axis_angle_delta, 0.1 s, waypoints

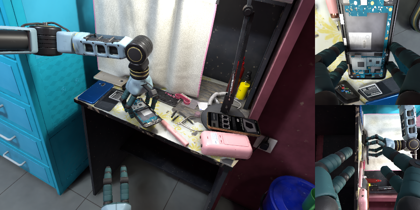R 424 -23 47, 16 99 -1, 0 1 100, 46, tips 19 -31 131, 19 31 131, -19 31 131, -19 -31 131. L 553 241 50, 6 1 -100, -96 -27 -6, 66, tips 19 41 131, 19 -41 131, -19 -41 132, -19 41 131. Camera 371 -366 560, 30 73 -61, 95 -31 10

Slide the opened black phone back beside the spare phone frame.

right rotation: 0.85 -0.29 -0.45 0.9; gripper: 4.7; thumb: 0.0 0.0 0.0; index: 0.0 0.1 0.0; middle: 0.0 0.0 0.0; ring: 0.0 0.0 0.0
left position: 7.2 6.2 -0.2; rotation: 0.11 -0.16 0.98 15.3; gripper: 5.1; thumb: 0.0 -1.8 -0.2; index: 0.0 2.8 -0.5; middle: 0.0 2.8 -0.5; ring: 0.0 -2.8 -0.5
